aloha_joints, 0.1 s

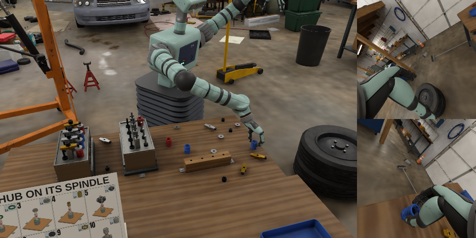R joints 86 51 -96 80 -143 56 -115, 646 -217 37, 0 1 -100, 99 -16 0, 30, tips 12 19 105, 18 60 106, 3 61 105. L joints 128 88 -66 92 142 -124 79, 459 317 536, 0 0 -100, -100 0 0, 81, tips 13 10 103, 18 -89 104, 3 -90 105. Torso joints 215. Base. Camera 954 -1290 834, -49 69 -53, 82 57 -1
[2.231, 1.533, -1.159, 1.607, 2.476, -2.173, 1.377, 1.00, 0.013, 0.010, 0.103, 0.018, -0.089, 0.104, 0.003, -0.090, 0.105, 1.504, 0.891, -1.671, 1.392, -2.490, 0.972, -2.004, 0.37, 0.012, 0.019, 0.105, 0.018, 0.060, 0.106, 0.003, 0.061, 0.105, 0.215, 0.000, 0.000, 0.000]

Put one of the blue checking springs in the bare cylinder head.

[2.231, 1.533, -1.159, 1.608, 2.477, -2.173, 1.377, 1.00, 0.013, 0.010, 0.103, 0.018, -0.089, 0.104, 0.003, -0.090, 0.105, 1.498, 0.890, -1.672, 1.390, -2.497, 0.968, -1.998, 0.25, 0.012, 0.024, 0.105, 0.018, 0.054, 0.106, 0.003, 0.057, 0.105, 0.215, 0.000, 0.000, 0.001]
